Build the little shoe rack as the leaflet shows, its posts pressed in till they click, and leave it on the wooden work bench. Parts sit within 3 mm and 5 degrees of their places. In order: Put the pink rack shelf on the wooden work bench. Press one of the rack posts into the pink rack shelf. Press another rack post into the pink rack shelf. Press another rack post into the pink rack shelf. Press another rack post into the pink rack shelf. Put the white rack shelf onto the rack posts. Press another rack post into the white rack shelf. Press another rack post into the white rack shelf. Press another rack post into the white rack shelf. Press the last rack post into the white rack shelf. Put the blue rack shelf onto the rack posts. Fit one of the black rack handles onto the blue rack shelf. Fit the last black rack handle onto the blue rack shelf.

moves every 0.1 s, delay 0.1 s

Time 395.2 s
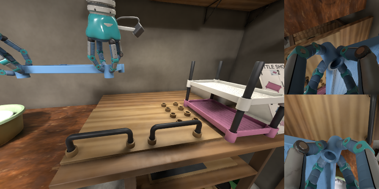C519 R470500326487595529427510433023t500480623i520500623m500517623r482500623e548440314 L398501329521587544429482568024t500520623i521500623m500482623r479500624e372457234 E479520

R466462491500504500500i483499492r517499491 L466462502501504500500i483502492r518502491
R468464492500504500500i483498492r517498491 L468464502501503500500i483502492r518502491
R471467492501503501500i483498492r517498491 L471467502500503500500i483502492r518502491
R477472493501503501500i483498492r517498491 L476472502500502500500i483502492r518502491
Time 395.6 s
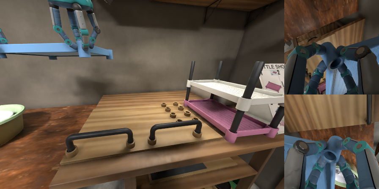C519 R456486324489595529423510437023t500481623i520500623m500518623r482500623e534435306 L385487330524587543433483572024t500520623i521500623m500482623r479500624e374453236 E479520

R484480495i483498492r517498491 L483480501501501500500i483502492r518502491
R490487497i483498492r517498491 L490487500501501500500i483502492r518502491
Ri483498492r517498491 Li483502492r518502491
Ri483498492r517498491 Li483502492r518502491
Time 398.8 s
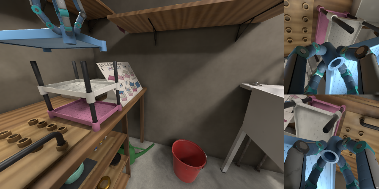C519 R452481323489595529421510439023t500481623i520500623m500518623r482500623e528434302 L381481331524587542435483574024t500520623i521500623m500482623r479500624e377452238 E479520

R500497497i484497493r517497491 L499497497i483503492r518503491 B501446469
Ri484497493r517497491 Li483503492r518503491 B500444473
R500498501500499500500i484497494r517497491 Li483503492r518503491 B500442482
Ri484497493r517497491 Li483503492r518503491 B499441483
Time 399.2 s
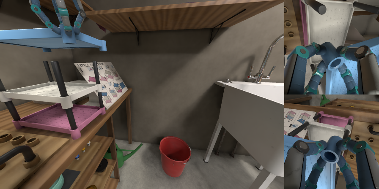C519 R451481323489595529422510439023t500481623i520500623m500518623r481500623e528434301 L380482331524587542435483574024t500520623i521500623m500482623r479500624e377452238 E479520

Ri484497494r518497491 Li483503492r518503491 B499439487
Ri484497493r517497491 Li483503492r518503491 B499438495
R500498498i484497493r517497491 L499498498i483503492r518503491 B498438498
Ri484497493r517497491 Li483503492r518503491
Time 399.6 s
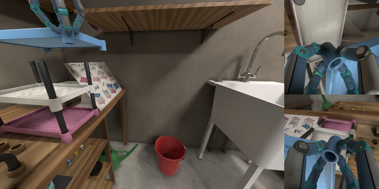C520 R451480323489595529422510439023t500481623i520500623m500518623r482500623e528434301 L380481331524587542435482574024t500520623i521500623m500482623r479500624e376452238 E479520

Ri484497493r517497491 Li483503492r518503491
Ri484497493r518497491 Li483503492r518503491
Ri484497493r518497491 Li483503492r518503491
Ri484497493r517497491 Li483503492r518503491
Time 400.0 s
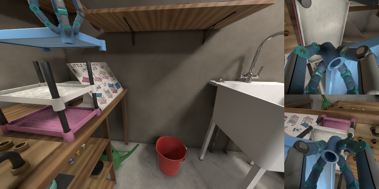C519 R451480323489595529422510439023t500481623i520500623m500518623r482500623e528434301 L380481331524587542435482574024t500520623i521500623m500482623r479500624e376452238 E479520

Ri484497493r517497491 Li483503492r518503491
Ri484497493r518497491 Li483503492m500513494r518503491
Ri484497493r518497491 Lt500487494i483503492r518503491
Ri484497493r518497491 Li483503492r518503491
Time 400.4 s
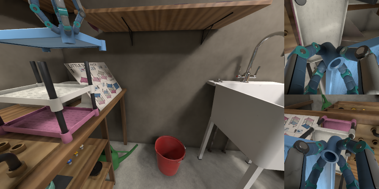C519 R451480323489595529422510439023t500481623i520500623m500518623r482500623e528434302 L380481331524587542435482574024t500520623i521500623m500482623r479500624e376452238 E479520

Ri484497493r518497491 L500498499500500500500i483503492r518503491 B500500500
Ri484497493r518497491e499505503 Lt500488494i483503492r518503491
Ri484497493r518497491e500514508 L501497499i483503492r518503491
R504501503499501500500i484497493r518497491e500521512 L505500507500501500500i483503492r518503491
